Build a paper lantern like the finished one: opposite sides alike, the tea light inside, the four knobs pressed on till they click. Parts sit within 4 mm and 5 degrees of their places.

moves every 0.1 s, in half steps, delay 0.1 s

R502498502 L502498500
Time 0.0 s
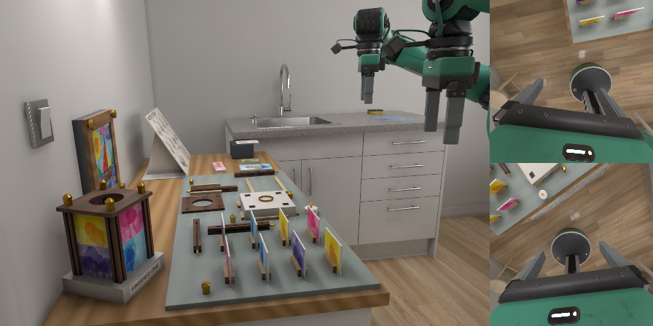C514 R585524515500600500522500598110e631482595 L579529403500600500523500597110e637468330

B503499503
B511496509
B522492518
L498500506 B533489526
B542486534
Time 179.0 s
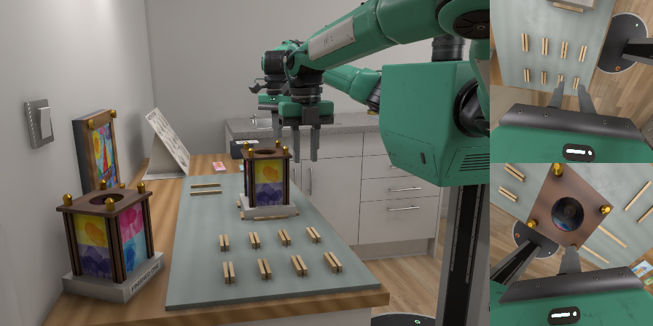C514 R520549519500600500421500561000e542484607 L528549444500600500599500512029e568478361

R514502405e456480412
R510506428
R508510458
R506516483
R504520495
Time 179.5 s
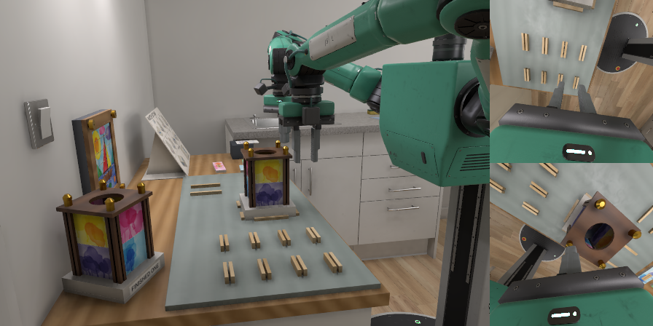C514 R523549497500600500421500561000e533479588 L528549443500600501599500512029e568477361

R502528501
R501536503
R503546503
R502552505e490518493
Re490518493
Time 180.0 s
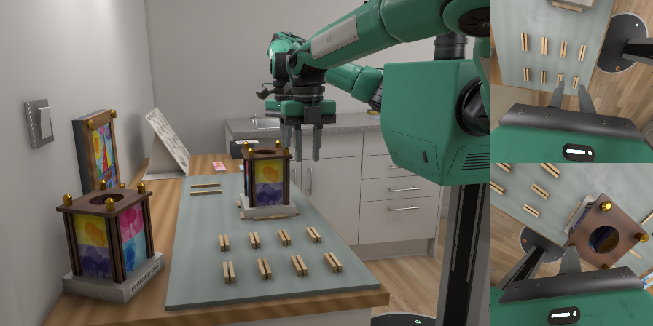C514 R524552496499600499421500561000e531481587 L529549444499600501599500512029e568477361

R499548506
R499528506
R499506506
R498490504
R493476501
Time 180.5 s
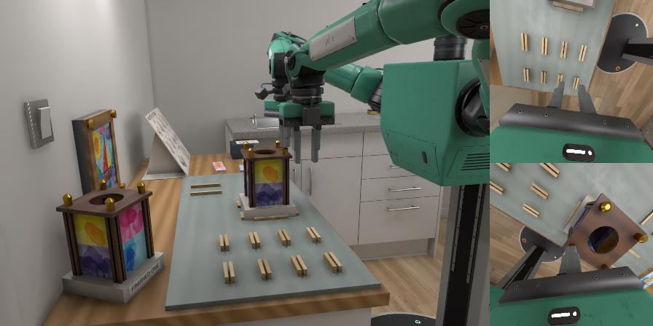C514 R523551496500600500421500561000e532480587 L528549444500600501599500512029e568478361

R464472497499500502500e501494494
R432482491e492502483
R411494489e482514477
R406502489e478518471
R429510492
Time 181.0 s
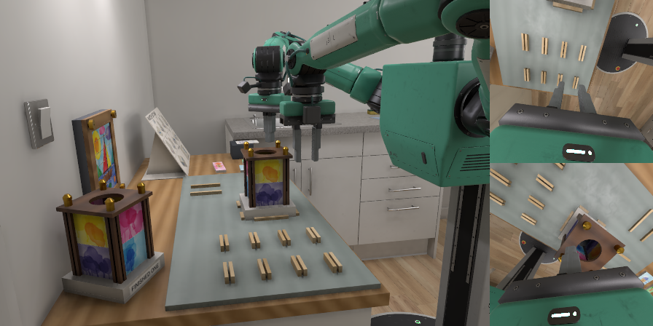C514 R510547495500600500421500561000e530481585 L528549444500600501599500512029e568477361

R460512495
R485514500
R497518501
R502530501
R503538499
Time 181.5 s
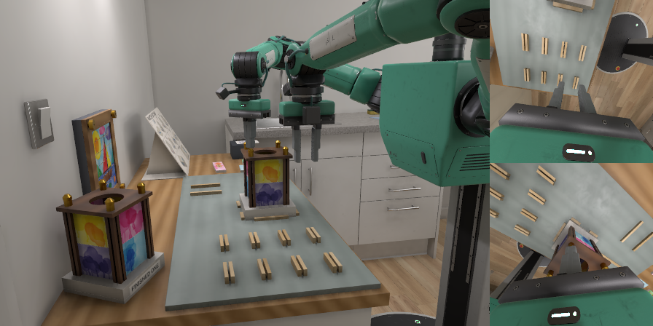C514 R499551493500600500421500561000e527484581 L528549444500600501599500512029e568477361

R502544501
R501552503
hold
R500550504
R502528505e497506497
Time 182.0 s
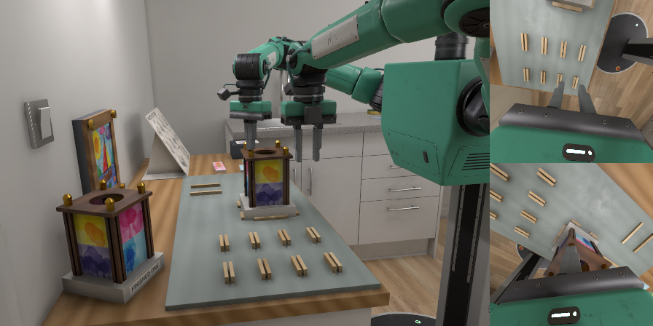C514 R499551493498600499421499561000e527485581 L529549444499600501599500512029e568478361

R502506505
R501490507
R502476514
R501472542
R498482574e524500559
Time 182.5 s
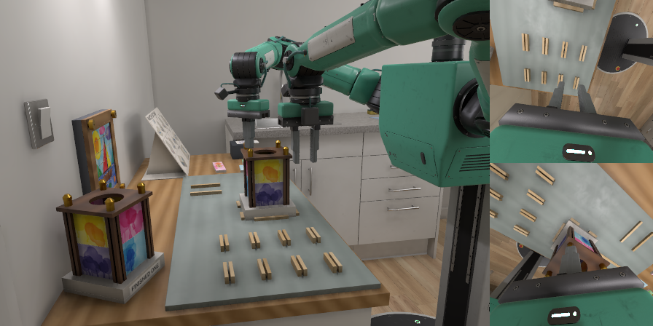C514 R498550494500600500421500561000e528484582 L528549444500600501599500512029e568478361

R493494595e529508572
R488502595e529518572
R492508573e523516552
R496512544
R501514518
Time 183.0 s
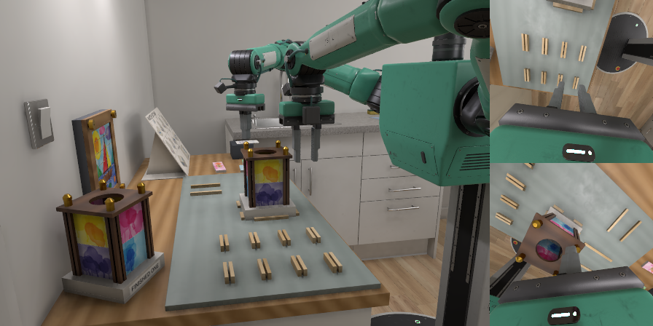C514 R496548516500600499421500561000e536486600 L528549444500600500599500512029e568477361

R503520503
R503530499
R500536500
R501546503
R501552503
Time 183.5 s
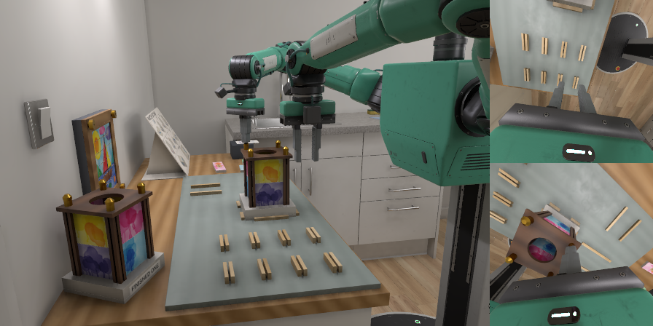C514 R495551518499600499421499561000e536488602 L529549444500600501599500512029e568477361

R500554504
R500550504
R500530504
R502506505e499498497
R503494503e502492496
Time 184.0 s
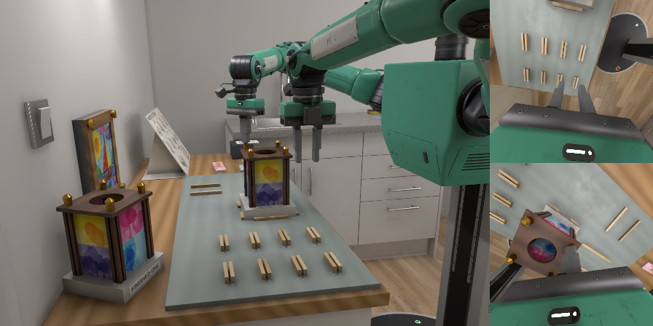C514 R495551518499600499421499561000e535488601 L529549443500600501599500512029e568478361

R504484502
hold
R507490499
hold
R500498500
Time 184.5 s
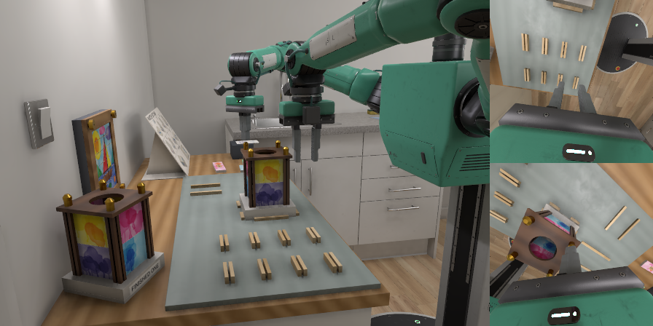C514 R495549518500600500421500561000e536487602 L528549444500600501599500512029e568477361

R501498503
R507494514500502500500
R511490529500506500540
R519492556500514500540
R523496580500518500535e545510562
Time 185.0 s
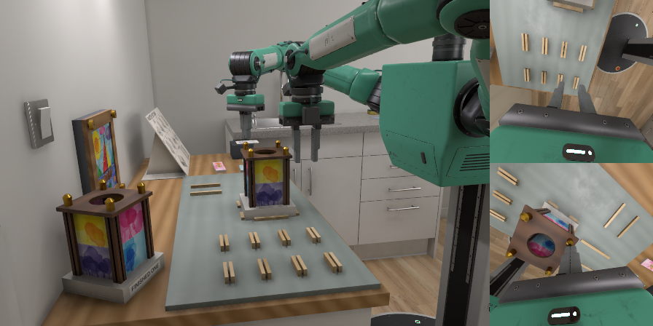C514 R496548521500600500422500562010e538487604 L528549444500600501599500512029e568477361

R528500594500520500500e556514571
R531500597500522500500e561520573
R531500597501522498500e563526570
R529500596501520498500e565532566
R529502596501520498500e568536563
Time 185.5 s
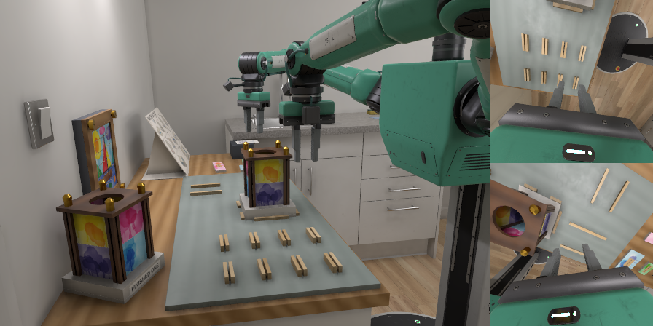C514 R503548545500600499435500576045e554492624 L528549444500600501599500512029e568477361

R530500594500520500500e568536554
R528500589502520501500
R525500577503518499500
R517500556501514498500
R511500534500508500500
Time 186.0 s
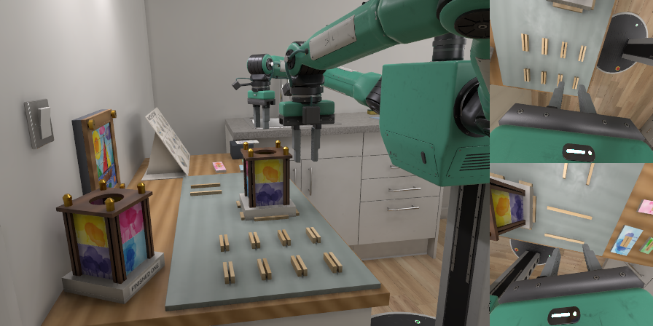C514 R510549568500600499449501586045e573502639 L528549444500600500599500512029e568478361

R507498514
hold
hold
hold
hold
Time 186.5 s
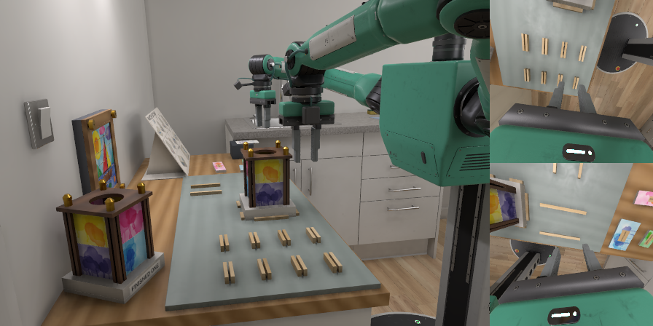C514 R511549575500600499453501588045e576505641 L528549444500600500599500512029e568478361

hold
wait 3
R496498474
R487498446
R478498416e433454455
R474498396e420446440
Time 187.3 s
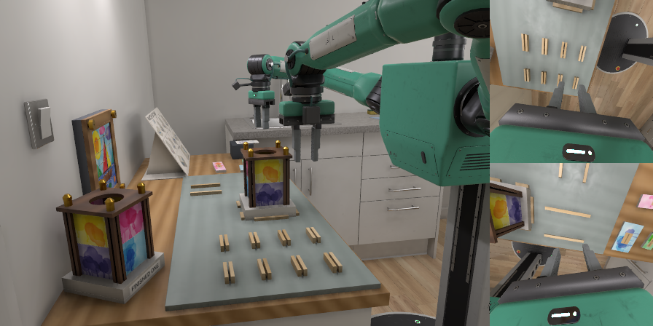C514 R510549570500600499453501588045e572502638 L528549444500600500599500512029e568477361

R471498388e414450429
R471498388e416460423
R470498390e419466418
R472498391e423470413
R473498394e430476412
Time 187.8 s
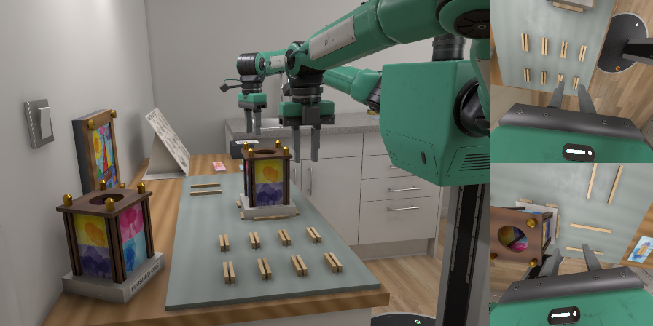C514 R501549538501600500453501588045e550490620 L528549444500600500599500512029e568477361

R475498403499500502500e441482417
R482498428
R489498456
R496498480
R502498496500500500500
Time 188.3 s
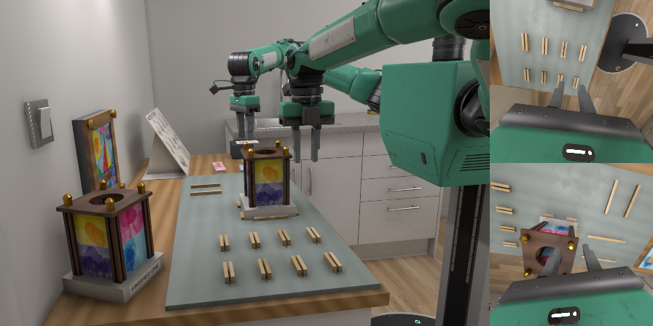C514 R495549518500600500453500588045e537485601 L528549444500600501599500512029e568477361

hold
R503500499500500500460
R503500499500500500460
R502498501500500500467
hold
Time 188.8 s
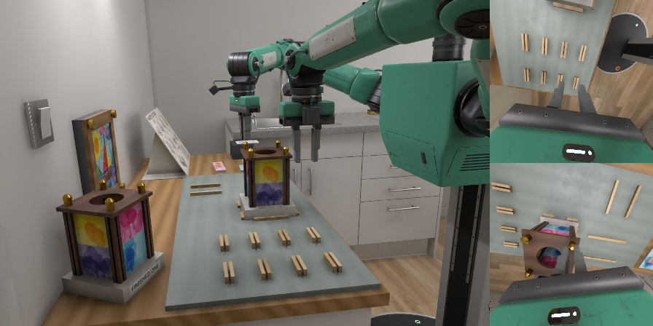C514 R495549518501600500453500588000e537485601 L528549444500600501599500512029e568477361

hold
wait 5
R504508502499500502500
R503520503
R503532503
R502540501
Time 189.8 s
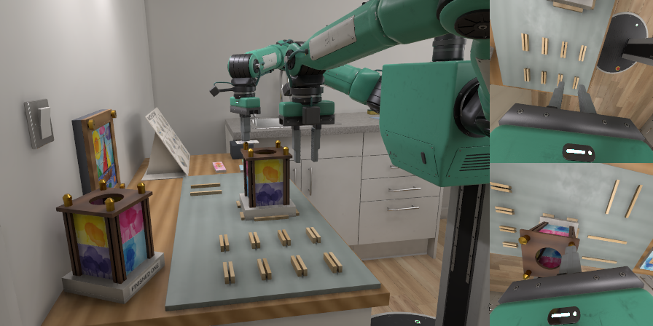C514 R495551518500600500453500588000e537486601 L528549444500600501599500512029e568478361

R502552501
R501562503
R499564506502500496500
hold
hold
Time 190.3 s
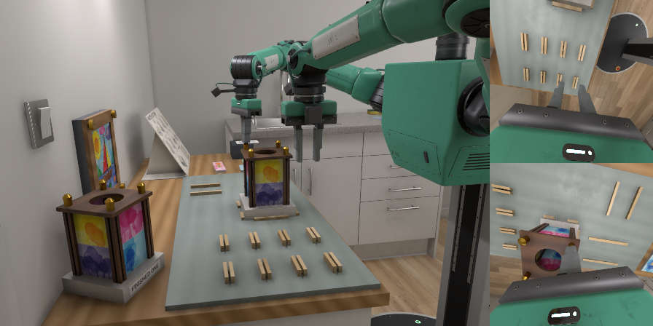C514 R495552518497600499453500588000e536487601 L529549443499600501599501512029e568478361

R497502503500500500510 L497500503
R497502503500500500505 L497500503
hold
hold
hold
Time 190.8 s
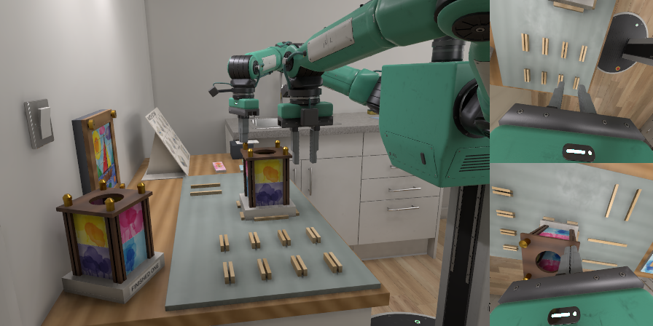C514 R494551518498600499453500588001e536487602 L527550444500600501599500512029e568478361

hold
R500500500
R502498501
R502498501
hold
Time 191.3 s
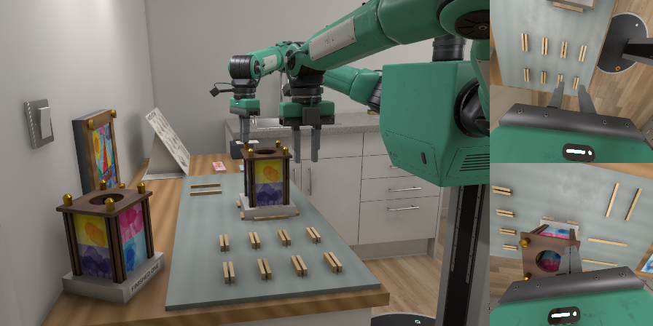C514 R494551518497600499453500588000e536487602 L528549444500600501599500512029e568478361

hold
R504488502501500498500
R503476503
R502468514499498497500
R502466529500496496540e513490515
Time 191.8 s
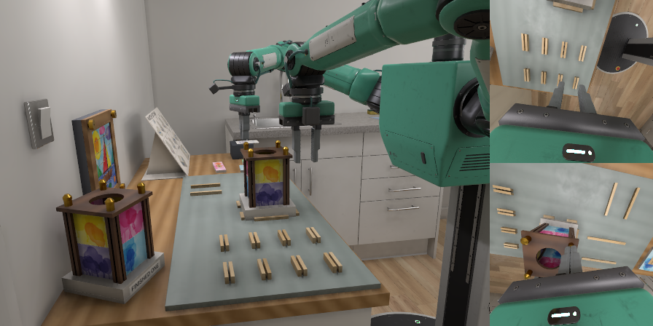C514 R495548518499600499453500588000e537486602 L528549444500600501599500512029e568478361

R501472557502496496540
R497480580502496501533
R496486601500494500500
R496490608500494500500e548522563
R497494606500494500500e549520557
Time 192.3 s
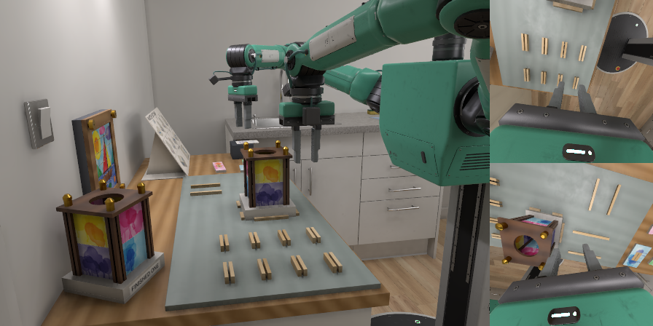C514 R494543535500600499450501586045e545488613 L528549444500600501599500512029e568477361

R498496593500494500500e542522547
R498498567
R500500539503498499500
R502498516
R501498503
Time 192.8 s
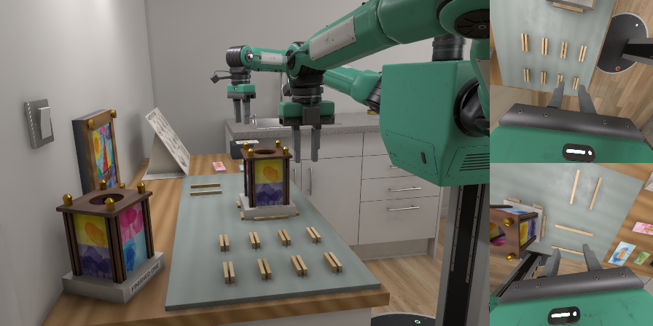C514 R493542557501600499446501584045e555493625 L528549444500600500599500512029e568478361

hold
hold
hold
hold
hold
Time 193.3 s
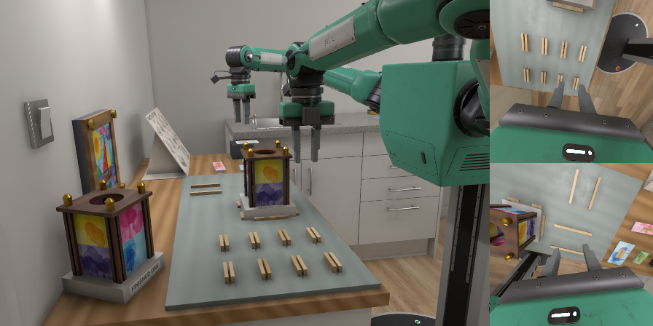C514 R492542557501600500446501584045e556493625 L528549444500600500599500512029e568478361

hold
hold
hold
hold
hold
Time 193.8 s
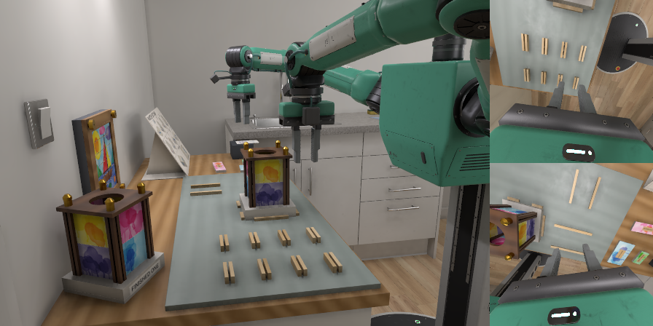C514 R492542557501600500446501584045e556493625 L528549444500600500599500512029e568478361

done
